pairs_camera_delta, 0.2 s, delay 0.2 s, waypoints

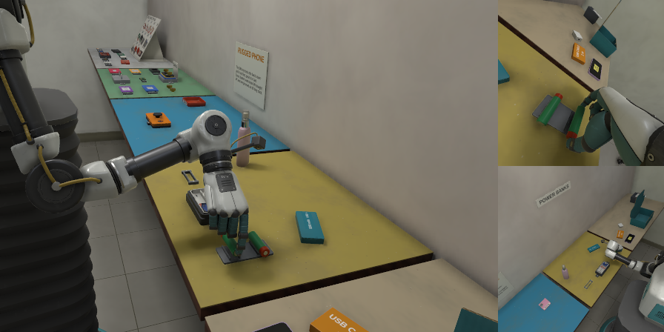R -35 146 826, -7 92 39, 39 38 -84, 46, tips 15 4 125, 15 86 125, 6 44 64, -10 41 57, -21 41 53. Base. Camera 1381, 6 -92 -39

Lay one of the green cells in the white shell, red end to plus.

position x=+0 y=-25 z=-4 rotation rx=+0.4 ry=-5.5 rz=-2.2 grip=-15 thumb thumb_x=+0 thumb_y=+11 thumb_z=+0 index index_x=+1 index_y=-11 index_z=-1 middle middle_x=+0 middle_y=+0 middle_z=-1 ring ring_x=+0 ring_y=+0 ring_z=+0 little little_x=+0 little_y=+1 little_z=-1 | base forward=+0 left=+0 turn_left=+0.0
